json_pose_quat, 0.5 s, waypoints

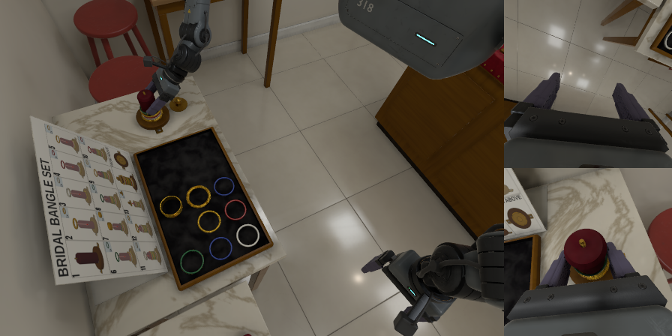R 418 -531 73, 71 -24 -66, -32 -95 0, 64. L 377 326 228, 3 -4 -100, -12 -99 3, 94. Base. Camera 643 169 829, -37 -33 -87, -73 68 5
{"right": {"position": [0.418, -0.531, 0.073], "rotation": [0.066, 0.900, -0.149, 0.404], "gripper": 0.064}, "left": {"position": [0.377, 0.326, 0.228], "rotation": [0.017, 0.998, -0.060, 0.016], "gripper": 0.094}, "base": [0.000, 0.000, 0.000]}

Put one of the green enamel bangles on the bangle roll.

{"right": {"position": [0.417, -0.531, 0.063], "gripper": 0.078}, "left": {"position": [0.376, 0.326, 0.228]}}
